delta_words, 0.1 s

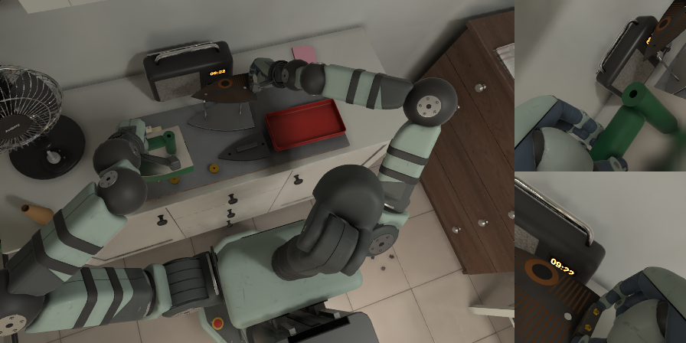R 69 826 541, -29 95 -7, -25 -1 97, 16, tips 12 20 104, 12 59 105, 5 38 53, -9 35 47. L -176 713 294, 0 100 0, 18 0 -98, 18, tips 14 -25 104, 15 -56 105, 4 -54 105, -11 -52 102. Base. Camera 1016, 9 94 32, 100 -10 0

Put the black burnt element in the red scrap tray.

R right 41 up 4 near 4 tipaway 0 close 15t505536484i507464483m500500500r500500500 L up 1 close 15t501468484i502521492m500509497r500502499 B500500500
